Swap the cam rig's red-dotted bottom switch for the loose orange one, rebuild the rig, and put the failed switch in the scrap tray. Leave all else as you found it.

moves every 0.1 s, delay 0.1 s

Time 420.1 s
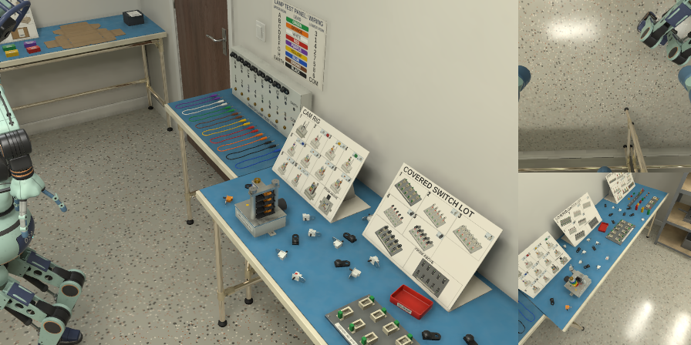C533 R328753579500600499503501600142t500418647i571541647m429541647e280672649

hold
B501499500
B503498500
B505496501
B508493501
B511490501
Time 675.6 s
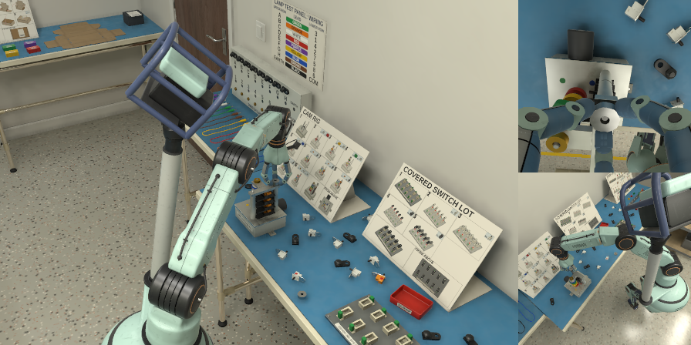C533 R513773655499600500508500400025t500480646i518510646m481510646e480704574

hold
Rt500498500i502501500
Rt500498500i502501500m499501500
R500500500500496500500t500498500m500501500
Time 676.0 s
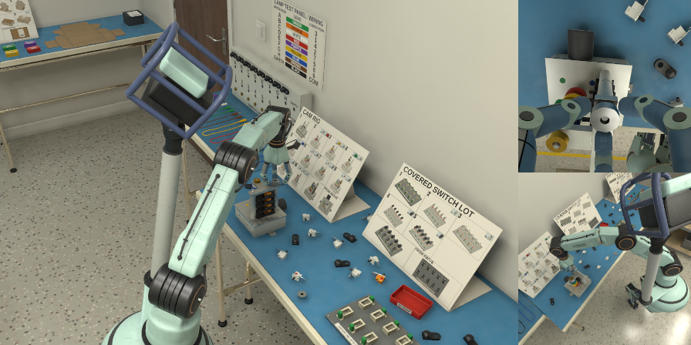C533 R513773655499600500508500400031t500477646i520512646m478511646e480704574

R500500500500477500500i502500500m500501500
R500500500501457500500
R500500500501448500500
R500500500500445500500
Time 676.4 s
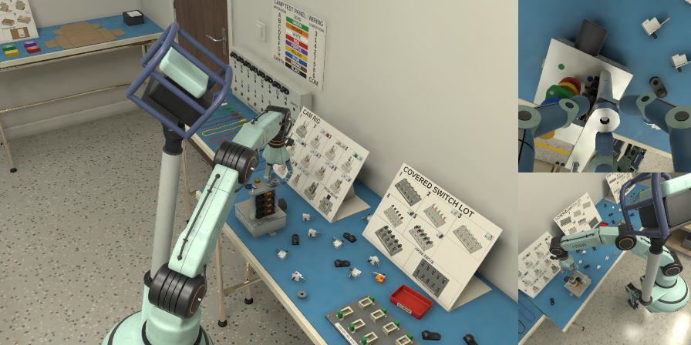C533 R513773655500600501550501413034t500475646i522512646m478512646e480704574

R500500500500445500500
R500500500501445500500
R500500500501446500500
R500500500500446500500
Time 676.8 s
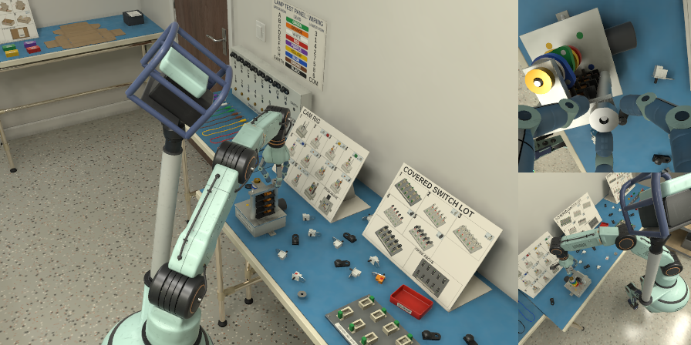C533 R513773655500600501598500479034t500475646i522512646m478512646e480704574

R500500500500445500500
R500500500501446500500
R500500500501446500500
R500500500500445500500
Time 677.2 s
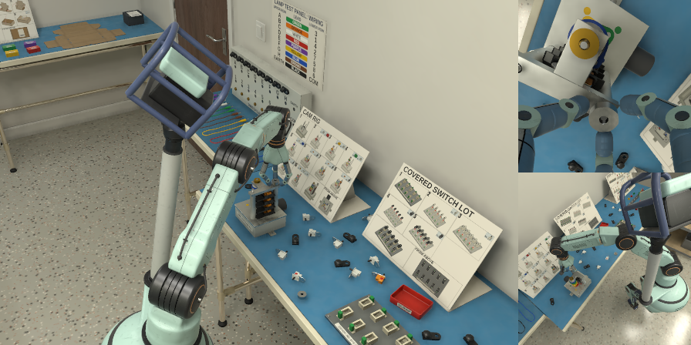C533 R513773655500600501582500557034t500475646i522512646m478512646e480704574

R500500500500445500500
R500500500500446500500
R500499500500445500500
R500500500500445500500
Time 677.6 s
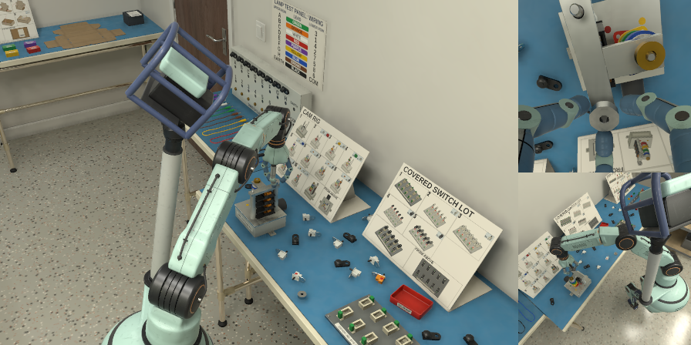C533 R513773655500600500512500599034t500475646i522512646m478512646e480704574

R500500500500446500500
R500500500500445500500
R500500500501444500500
R500500500501445500500
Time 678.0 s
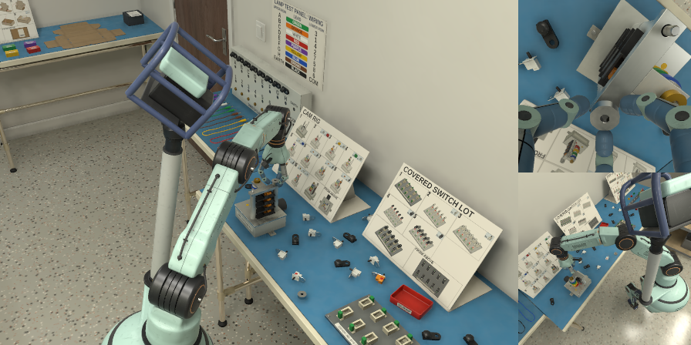C533 R513773655500600500435500576034t500475646i522512646m478512646e480704574

R500500500500446500500
R500500500500446500500
R500500500500445500500
R500500500501445500500
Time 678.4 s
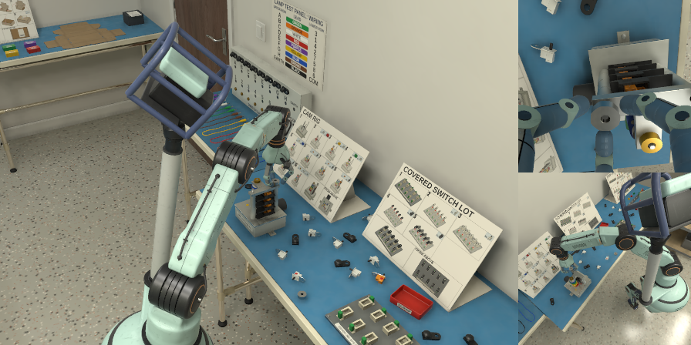C533 R513773655500600500400500503034t500475646i522512646m478512646e480704574

R500500500501445500500
R500500500500450500500
R500500500500469500500
R500500500500489500500
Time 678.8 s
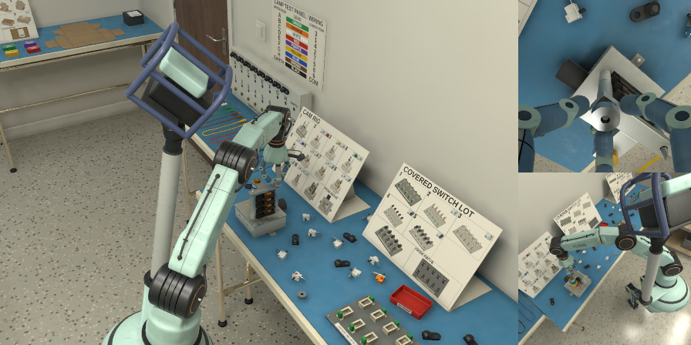C533 R513773655500600500425500433034t500475646i522512646m478512646e480704574

R500500500
hold
Rt500504500i495498500m504498500
Ri492496500
Rt500504500i496498500m504498500
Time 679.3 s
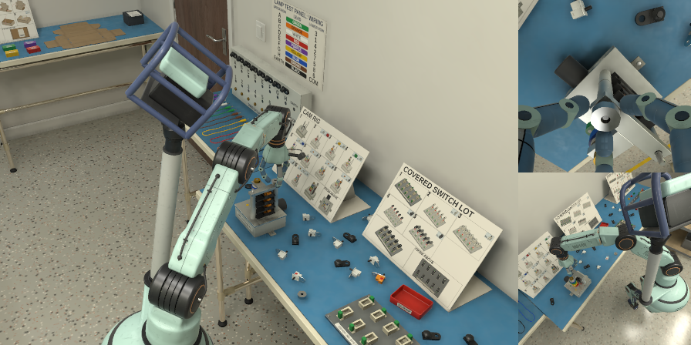C533 R513773655500600500428500430033t500476646i521512646m479512646e480704574

Rt500504500m504498500
Rt500504500i501500500m501500500
Rt500501500i498499499
Rt500505498i490494496m509495496
Rt500511494i482490491m516490491
R500500500500504500500t500515492i478488488m521488488
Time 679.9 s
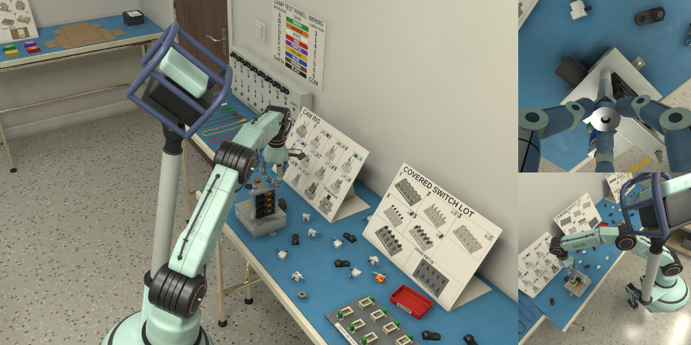C533 R513773655500600500428500430024t500481647i518510646m482510647e480704574

R500500500500523500500i479489488
R500500500500544500500
R500500500500553500500
R500500500499554500500
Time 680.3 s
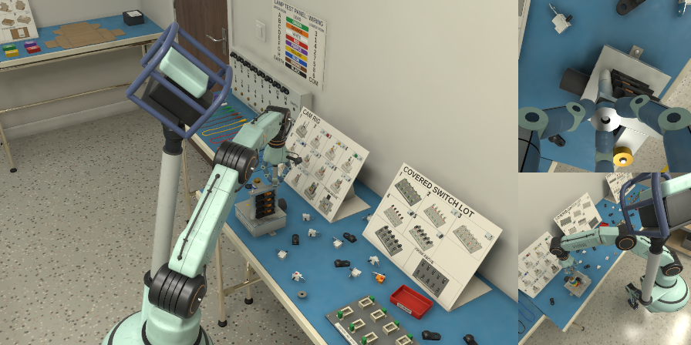C533 R513773655500600501405500469022t500482646i517509646m483509646e480704574

R500499500499554500500
R500500500500555500500
R500500500500556500500
R500499501499555500500
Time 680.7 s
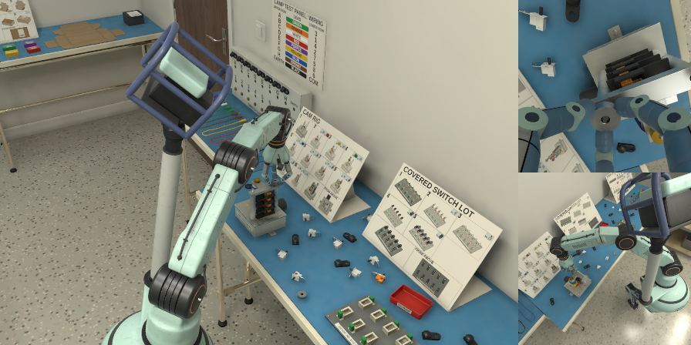C533 R513773655500600501413499549022t500482646i517509646m483509646e480704574

R500500501499554500500
R500500501500554500500
R500500500500556500500i478491488m518491489
R500500500500555500500
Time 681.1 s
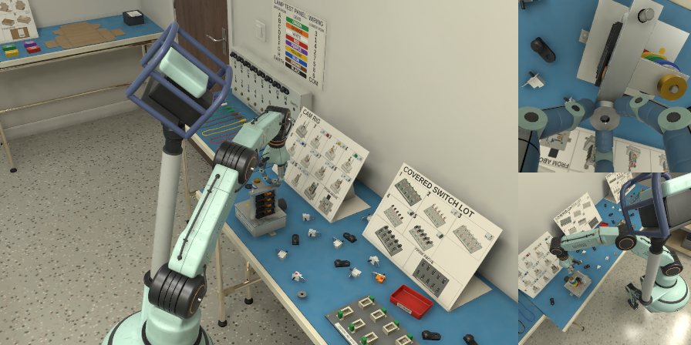C533 R513773655500600501477499597022t500481646i517509646m484509646e480704574

R500500501499554500500
R500499501499554500500
R500500501500555500500
R500500501500555500500
